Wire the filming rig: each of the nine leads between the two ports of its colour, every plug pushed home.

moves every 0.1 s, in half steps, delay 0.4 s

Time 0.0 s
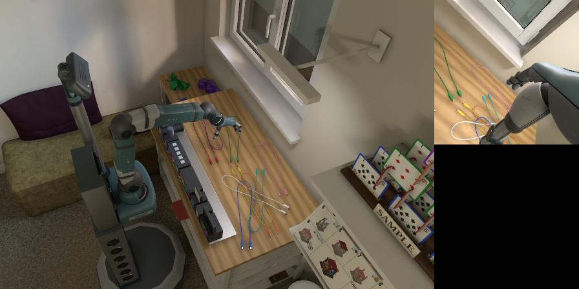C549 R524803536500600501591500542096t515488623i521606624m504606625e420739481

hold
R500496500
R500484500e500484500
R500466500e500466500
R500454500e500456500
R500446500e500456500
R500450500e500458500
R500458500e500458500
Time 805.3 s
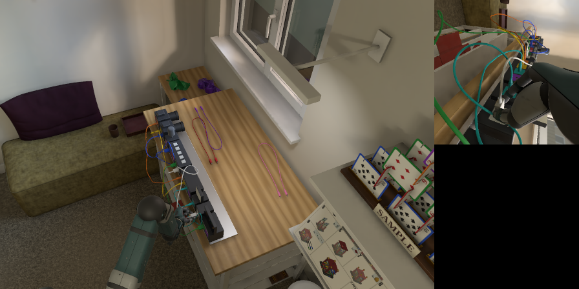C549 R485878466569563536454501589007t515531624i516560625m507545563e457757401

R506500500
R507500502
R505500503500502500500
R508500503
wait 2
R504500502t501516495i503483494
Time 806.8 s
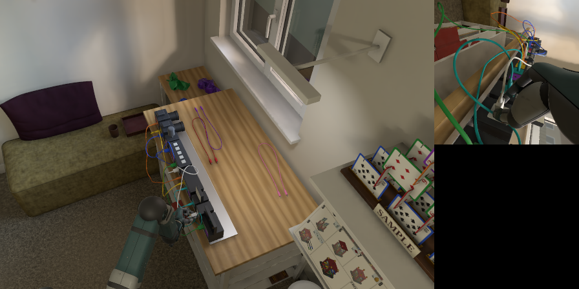C549 R486878466573555541451500587007t516531624i516560625m507545563e457759402

hold
R501500502502500499500t500510497
R501500502
hold
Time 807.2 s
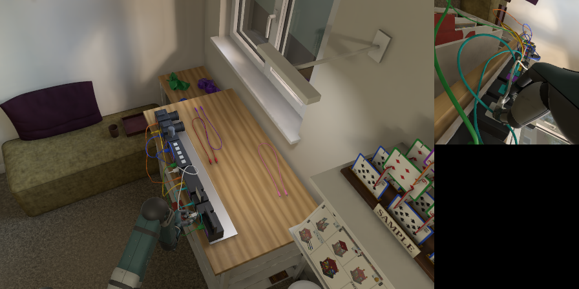C549 R486879466578539549447500585007t516531624i516560625m507545563e458766405

hold
hold
hold
hold
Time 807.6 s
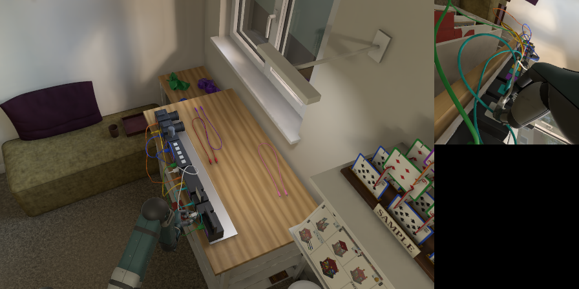C549 R486878466578538550446500584007t516531624i515561626m507545563e458767406

Rt501514496i503485495m500500501
R503502503t502526490i505472488m500500502
Rt504539481i508461477
R503502503t505540480i508460476m500500501
R504502505t506540479m500500499
R505502503
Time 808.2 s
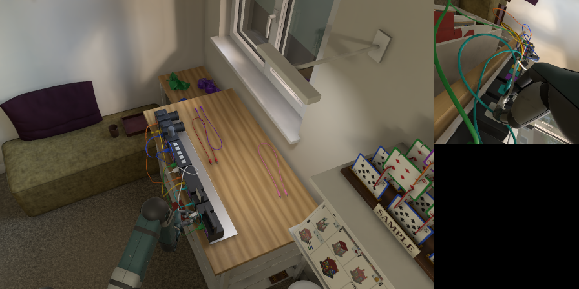C549 R486878466578538550446500584007t516531624i516561626m507545563e458767406

R508500506t506541479i509459475
R511500506500502500500
R512500508
R514500509
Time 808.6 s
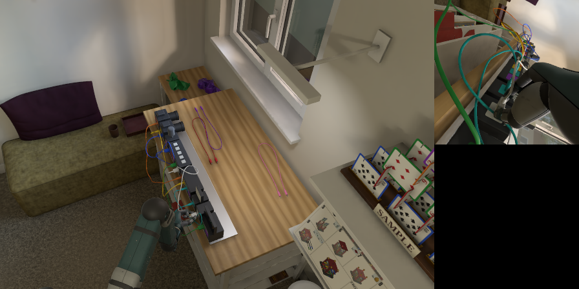C549 R486879467578538550446500584005t515532624i516559625m507545564e458768406

R515500511500502500500
R515498508
R514500509
hold
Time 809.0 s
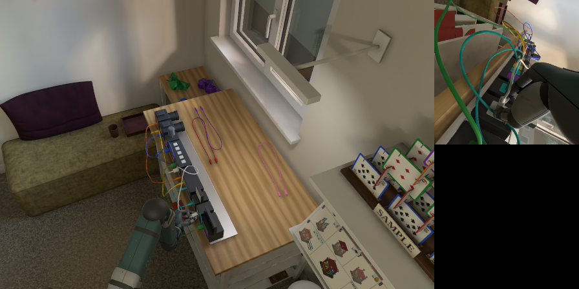C549 R487879467579538549447500585005t515532624i516560626m507545563e459768406

R512500508
hold
R511500509
hold
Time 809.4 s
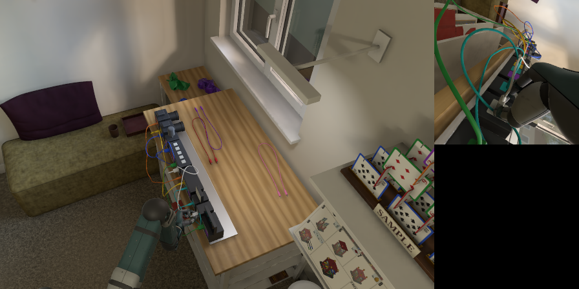C549 R488879467579538548447500585004t516534623i515561626m507545563e459768405

Rt504536481
R509500508t502528488i507465483m500500502
R508500509t500509497i503486495m500497504
R507500508t498494501i500502499m500499509
R504500505t498492501i500504499
R497500503t497492501i499503499m500501506
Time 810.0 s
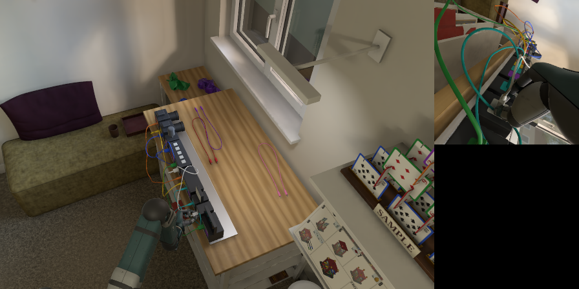C549 R488879467579538548448500585004t517535623i515563626m507545563e459768405

R489494496502498499500t498493501i499503500
R482484492t498494501i499501500m500500502
R479474489500496500500t500498500
R477456489t500501500i500499500
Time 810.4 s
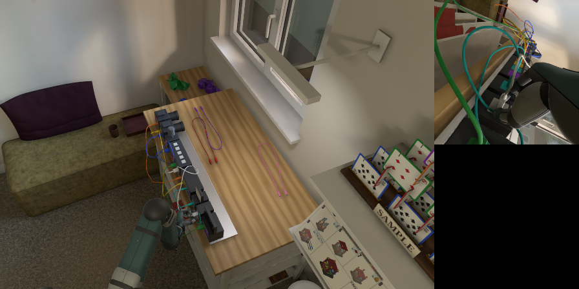C549 R489879467579538548448500585007t516532623i516565625m507543571e459768405

R478438493498496501500
R480420510495498507500t500502500
R480412531492500515500
R481416548484502527500
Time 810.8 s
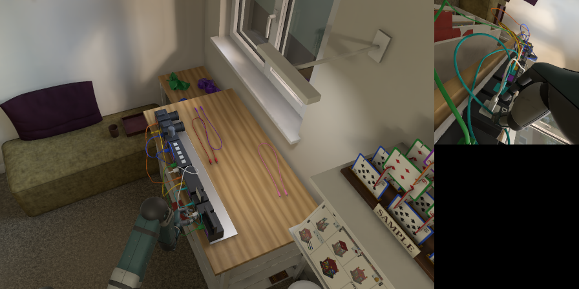C549 R486876466578537550446500584016t514525625i515567625m507543574e458765405

R484424557478508535500t500501500
R486432557472512541500
R490440552469518543500
R491444550468522542500
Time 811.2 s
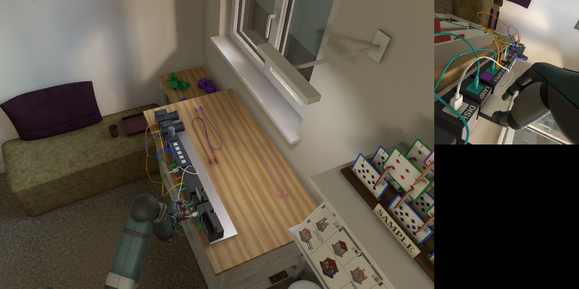C549 R480858469574546549445499583013t515527624i515567625m507543574e452748397

R488444553469520538500
R484442554476516527500
R482442553482510519500
R486452542488506511500
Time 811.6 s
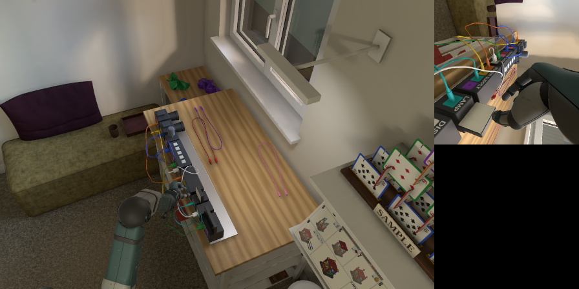C549 R478846479562571533452501588013t515527624i515567625m507543574e448736386

R490468528494502505500
R493486514
R497496505
hold
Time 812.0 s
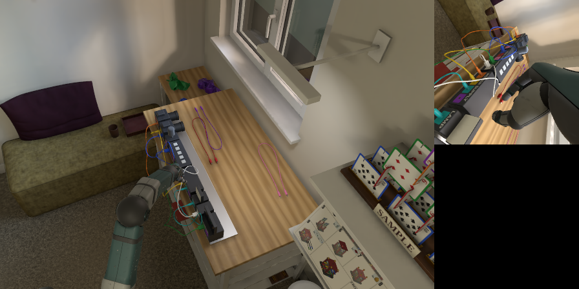C549 R474832491547588511463509592013t515528624i515567625m507543574e446736387

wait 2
Rt500496501i500505501
Rt500484502i499518502
Rt500470501i500531500
Rt500466498i500532497
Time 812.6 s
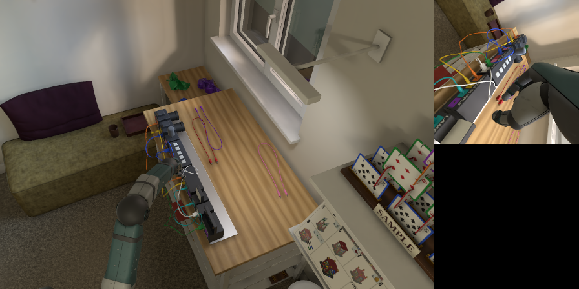C549 R473830494545589509463510592013t515528624i515567625m507543574e446737388

Rt500474496i501522496
hold
hold
hold
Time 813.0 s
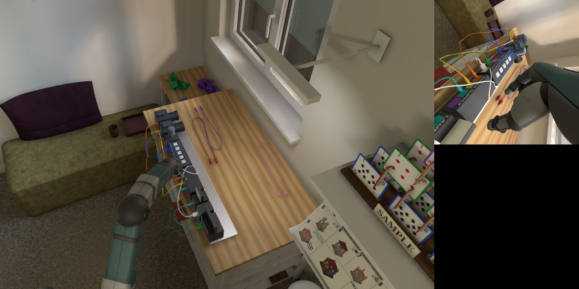C549 R473830494546589509463510592035t515514627i514584627m507543574e446737388

hold
hold
hold
hold
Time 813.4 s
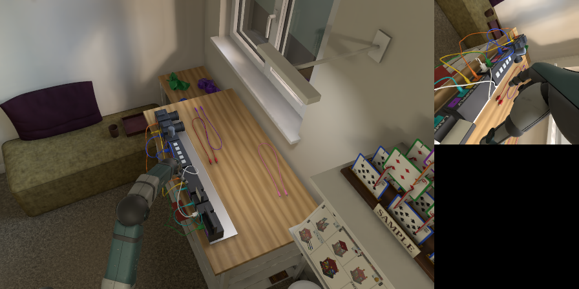C549 R473830494546589509463510592072t515488623i515605623m507543574e446737388

hold
B502500499
B512500499
R498500501 B526500500
B541500500
B551500500
B557500500
B557500500
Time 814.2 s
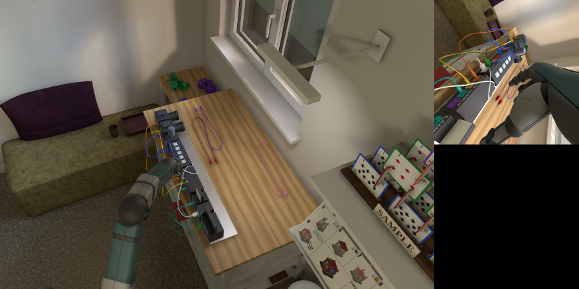C549 R473829495545589509463509592072t515488623i515605623m507543574e445737389

B553500500
B544500500
B532500500
B517500500
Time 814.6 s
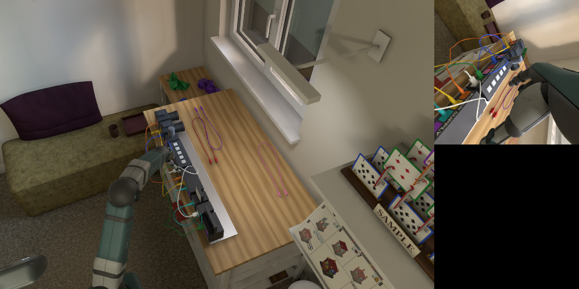C549 R461830513545589509463510592072t515488623i515605623m507543574e434737407

B506500497
B505500490
B511500480
B518500469
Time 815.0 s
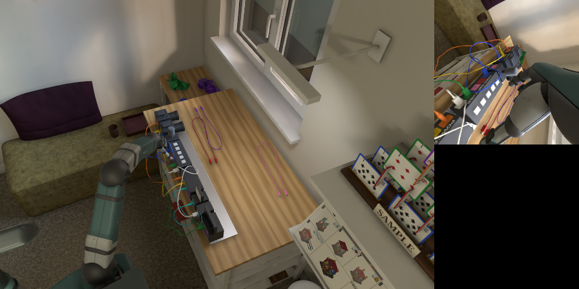C549 R451830530546589509463510592072t515488623i515605623m507543574e424737424

B524499459
R503500500 B530499449
R503500500 B535498442
B538498436
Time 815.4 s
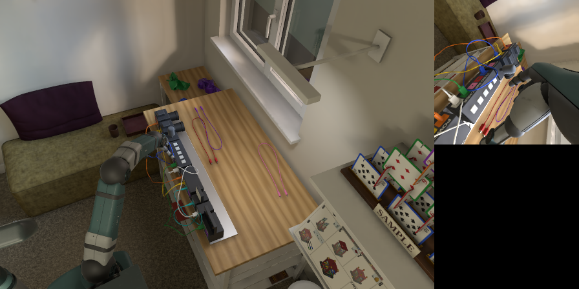C549 R455829531546589508465510593072t515488623i515605623m507543574e425737427

B542497430
R502500499 B544497426
B547497422
B548496421
